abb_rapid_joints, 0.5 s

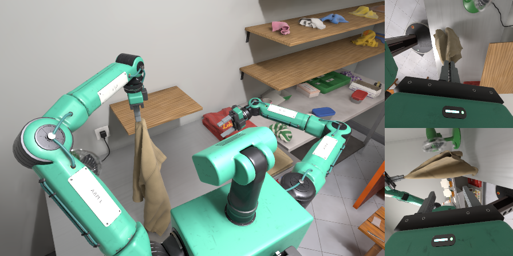R joints 97 74 -97 101 -20 65 -171, 542 -285 1247, -1 94 -35, 0 -35 -94, 71. L joints 144 22 -119 84 -42 94 -50, 550 109 1444, 0 1 -100, 98 -17 0, 3. Torso joints 756. Base. Camera -207 284 1974, 70 -38 -61, -47 -88 1
T_ROB_R: MoveAbsJ [96.6,73.7,-97.1,100.8,-20.4,65.1,-171.0], vmax, fine, tool0;
T_ROB_R: g_MoveTo 71.0;
T_ROB_L: MoveAbsJ [144.2,22.2,-119.0,84.1,-41.8,93.6,-49.9], vmax, fine, tool0;
T_ROB_L: g_MoveTo 3.2;
Set_torso [756.1];
Set_base [0.0,0.0,0.0];

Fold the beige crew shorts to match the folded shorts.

T_ROB_R: MoveAbsJ [96.2,73.6,-97.2,100.8,-20.4,64.8,-171.4], vmax, fine, tool0;
T_ROB_L: MoveAbsJ [144.0,22.3,-119.0,84.5,-41.9,93.2,-49.6], vmax, fine, tool0;
T_ROB_L: g_MoveTo 0.8;
Set_torso [808.7];
